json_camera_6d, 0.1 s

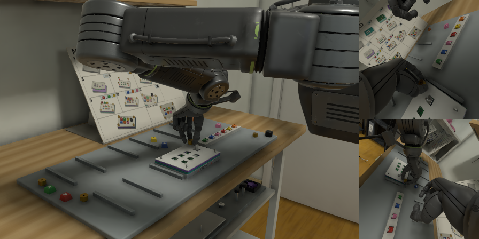R 99 -62 954, -3 96 29, -84 14 -52, 11, tips 15 23 90, 14 56 91, 6 36 62, -8 34 55, -18 33 50. L 30 53 879, -3 95 30, 46 28 -85, 12, tips 17 -26 104, 18 -53 105, 1 -49 105, -8 -35 55, -18 -34 49. Base. Camera 361, 3 -95 -30
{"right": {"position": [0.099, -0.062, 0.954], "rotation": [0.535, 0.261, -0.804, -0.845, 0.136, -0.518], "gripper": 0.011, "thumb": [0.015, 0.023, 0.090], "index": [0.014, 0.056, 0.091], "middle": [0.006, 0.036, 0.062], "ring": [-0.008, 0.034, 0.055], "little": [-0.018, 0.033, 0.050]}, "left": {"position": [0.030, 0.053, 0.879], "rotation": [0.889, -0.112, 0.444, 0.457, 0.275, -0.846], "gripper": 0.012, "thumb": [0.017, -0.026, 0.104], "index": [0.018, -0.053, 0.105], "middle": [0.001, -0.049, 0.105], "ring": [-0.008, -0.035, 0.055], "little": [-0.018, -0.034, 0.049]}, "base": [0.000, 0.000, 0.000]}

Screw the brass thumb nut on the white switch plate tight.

{"right": {"position": [0.099, -0.062, 0.954], "rotation": [0.535, 0.261, -0.804, -0.845, 0.136, -0.518], "gripper": 0.011, "thumb": [0.015, 0.023, 0.090], "index": [0.014, 0.057, 0.091], "middle": [0.006, 0.036, 0.062], "ring": [-0.008, 0.034, 0.055], "little": [-0.018, 0.033, 0.050]}, "left": {"position": [0.030, 0.053, 0.879], "rotation": [0.889, -0.112, 0.444, 0.457, 0.275, -0.846], "gripper": 0.000, "thumb": [0.014, -0.037, 0.102], "index": [0.017, -0.044, 0.103], "middle": [0.003, -0.043, 0.103], "ring": [-0.008, -0.035, 0.054], "little": [-0.017, -0.033, 0.048]}, "base": [0.000, 0.000, 0.000]}
